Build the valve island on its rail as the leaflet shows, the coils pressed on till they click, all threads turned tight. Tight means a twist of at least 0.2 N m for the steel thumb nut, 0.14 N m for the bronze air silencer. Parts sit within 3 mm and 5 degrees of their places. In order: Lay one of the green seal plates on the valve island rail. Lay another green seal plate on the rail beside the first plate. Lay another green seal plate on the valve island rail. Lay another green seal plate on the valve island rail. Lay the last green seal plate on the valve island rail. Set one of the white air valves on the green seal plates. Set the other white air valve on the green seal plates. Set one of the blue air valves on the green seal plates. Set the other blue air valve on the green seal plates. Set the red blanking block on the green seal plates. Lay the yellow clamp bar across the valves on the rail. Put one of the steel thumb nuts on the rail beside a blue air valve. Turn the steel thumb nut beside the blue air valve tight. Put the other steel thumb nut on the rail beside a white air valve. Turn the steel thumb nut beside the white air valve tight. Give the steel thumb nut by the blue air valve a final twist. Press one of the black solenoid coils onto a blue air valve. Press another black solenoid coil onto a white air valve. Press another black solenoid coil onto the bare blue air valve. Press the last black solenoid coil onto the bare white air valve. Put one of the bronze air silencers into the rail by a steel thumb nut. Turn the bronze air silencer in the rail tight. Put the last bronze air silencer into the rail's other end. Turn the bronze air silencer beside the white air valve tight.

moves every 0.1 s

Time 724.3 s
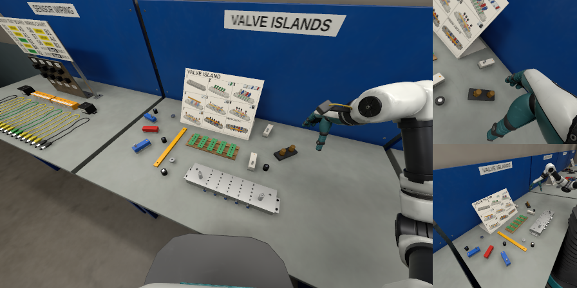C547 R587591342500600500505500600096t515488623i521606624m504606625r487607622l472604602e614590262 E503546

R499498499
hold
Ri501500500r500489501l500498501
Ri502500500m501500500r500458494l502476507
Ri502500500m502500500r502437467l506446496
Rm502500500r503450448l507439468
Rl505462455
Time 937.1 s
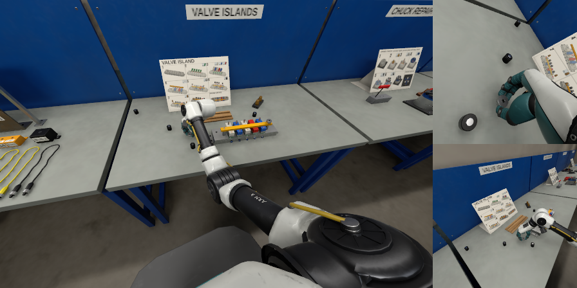C547 R470633389500600500421500561017t515531624i524564625m506563625r490540560l479540555e511607303 E477546

R506447499
R520447498500498500500r500501498l500500498
R539459497500497500500
R555477497499497500500r499501498l500501498
R564489497499496500500
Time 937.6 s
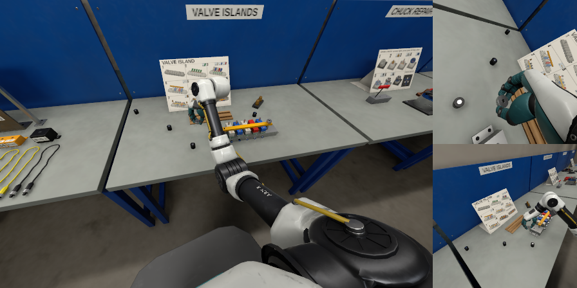C547 R485611389500600501419500559017t515531624i524564625m506563625r490541557l479540552e520604310 E477546

R565497496499495500500
R562500496500496500500r500502499l500501499
R549504496500497500500
R531510496
R515511498499499500500
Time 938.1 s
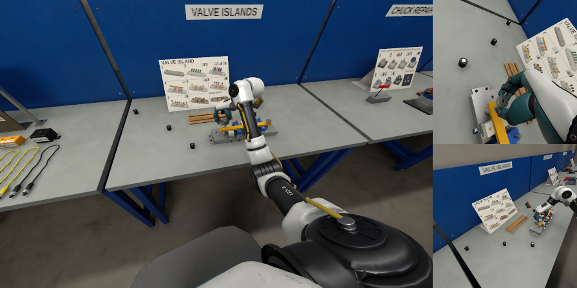C547 R512613387500600500416500554017t515531624i524564625m506563625r490543556l478541551e547608311 E477546

hold
R500500499
hold
hold
R501500498
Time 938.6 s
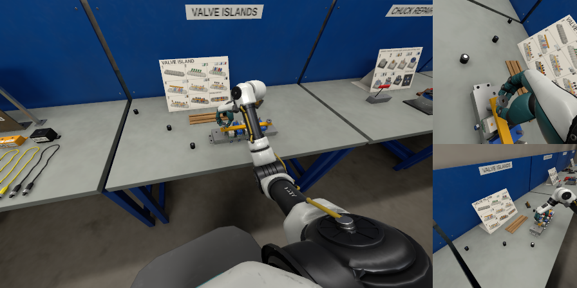C547 R514615387500600500415500553017t515531624i524564625m506563625r490543556l478541551e549608311 E477546

R501503498
R501505499
R500505499
hold
R499500498
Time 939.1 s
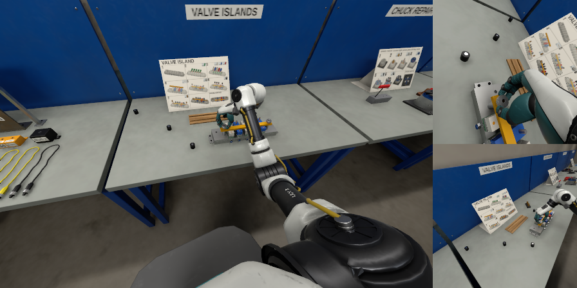C547 R514618387500600500415500553017t515532624i524564625m506563625r490543556l478541551e550609309 E477546

hold
hold
R499498498501517500500
R499498497500536500500
R498498497500544500500
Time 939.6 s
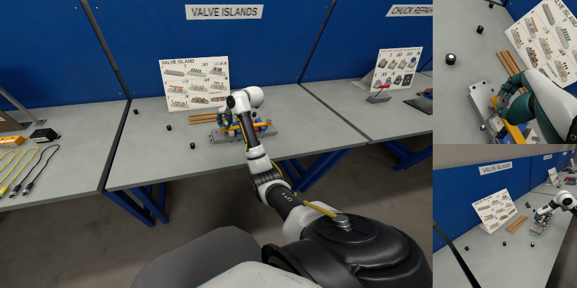C547 R514618387499600500438500578017t514532624i524563625m506564625r490543556l478541551e547613306 E477546

R498498498500545499500
R498498498500544499500
R498498498500545499500t504514496
R498498498500544499500
R498498498500541499500
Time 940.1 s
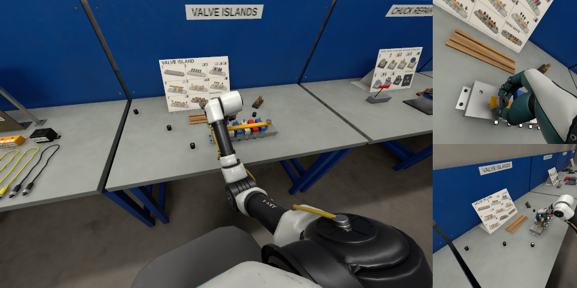C547 R514618387499600500514500599017t514532624i524563625m506564625r490543556l478541551e526616300 E477546

R498496498500526499500
R498495498
R499495499
hold
hold
R499497498t502507498i499496499m500496498
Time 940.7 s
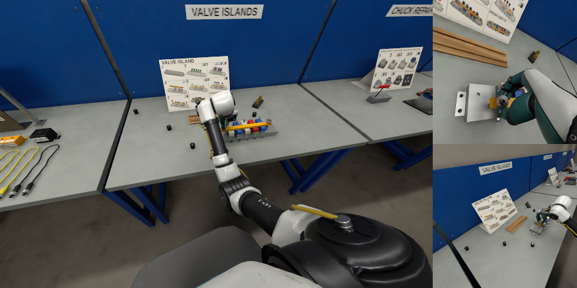C547 R514618387500600500529500596017t514532624i524564625m506564625r490543556l478541551e520615299 E477546

R499498498t499500500i500499500m500499500
Rt500498500i500502500m500502500
Rt500496500i500504500m500504500
Rt501494500i500505500m500505500r500499502l500499501
R499499499500498500500i499505500m500504499r500497503l500499503
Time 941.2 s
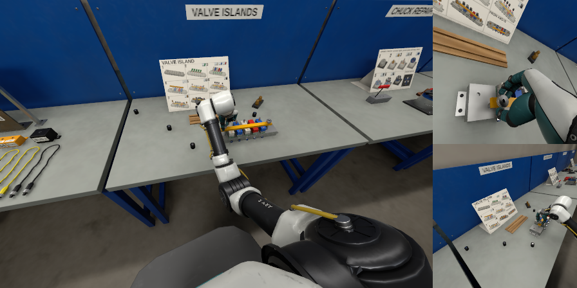C547 R514618387500600500528500596027t514527624i525569625m506569626r490542557l478541551e520615299 E477546

R499499500500482500500i499501500m500502499r500498506l501498506
R500499500500465500500m500499500r500499504l500500504
R501498499500457500500m500499500l500500502
R501498499500456500500r500500502l500500502
R500498499500455501500
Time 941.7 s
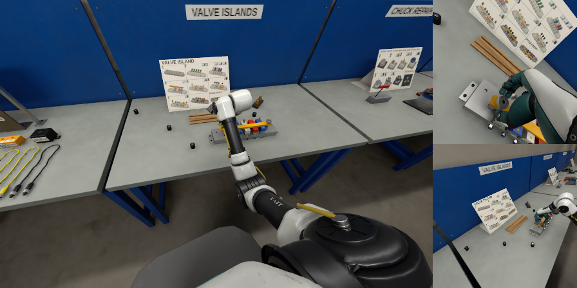C547 R514618388501600500464501593029t514525624i524569625m506569625r490540562l478540557e534616302 E477546

R499498499500455501500r500500502
R500497499500456501500r500500502l501500502
R499497498500459501500r500500502
R495497490500473501500r500500502
R491498483
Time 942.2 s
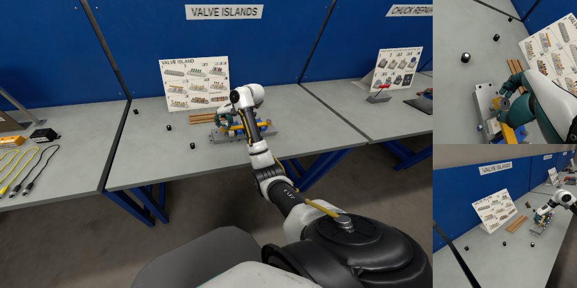C547 R512618385500600500415500553029t514525624i524569625m506569625r490540565l479539559e548610309 E477546

R500499483
R512498490
R520498503500500500500
R520499515
R515500522m498491498
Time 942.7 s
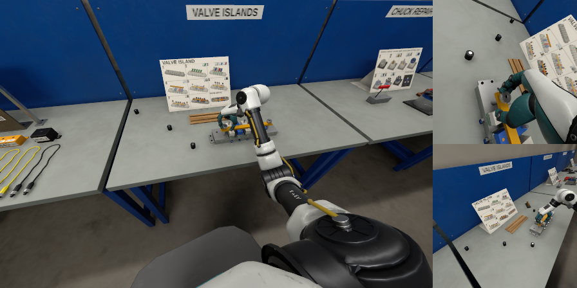C547 R518618386499600500415499552036t514525624i526575626m507578627r490540566l479539559e555610308 E477546

R507500524m498486497
R496500521i498492499
R485498513i498492499m500499500
R477497502i500498500m501502501
R476497491i500501500m501503501
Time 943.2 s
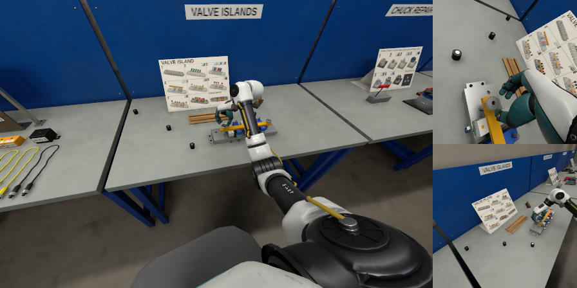C547 R512618393500600500415500553029t513524624i523568625m506568625r490540566l479539559e546605313 E477546

R481498482
R487499476t506503500i500501500
R494498473t513506501
R502498475t515511500
R514499485t506507499
